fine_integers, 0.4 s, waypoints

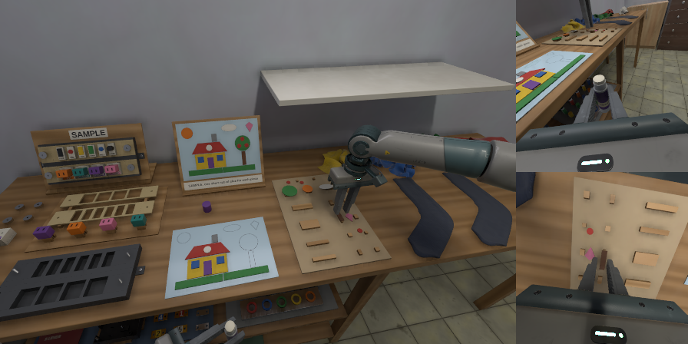R 567 -392 843, -1 0 -100, 4 100 0, 23. L 321 1 775, 42 -80 -42, -88 -47 0, 27. Base. Head -12 39. Camera 138 -18 1405, 76 -16 -63, -21 -98 0
56662,-39188,84260,-672,-31351,-7,2300,32060,90,77512,19402,-11678,12347,2665,0,0,0,-2078,6804

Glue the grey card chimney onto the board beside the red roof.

56691,-39035,84240,-672,-31354,2,2300,32040,113,77530,19403,-11680,12348,34,20,-2,0,-2077,6797
